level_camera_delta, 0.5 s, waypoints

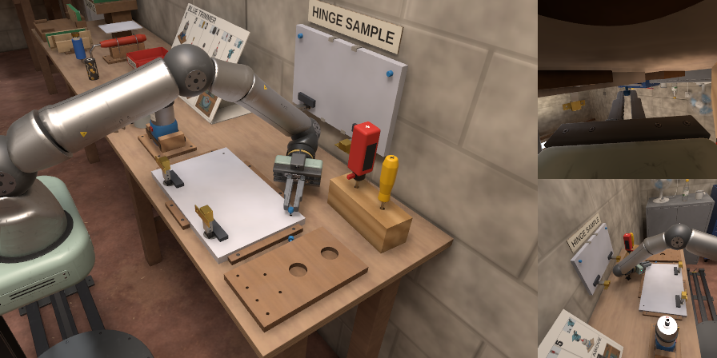R 59 581 711, -18 30 -94, 98 0 -19, 11. Camera 624, 1 58 81, 100 -1 0

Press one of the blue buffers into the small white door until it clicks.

R500511499500500500489
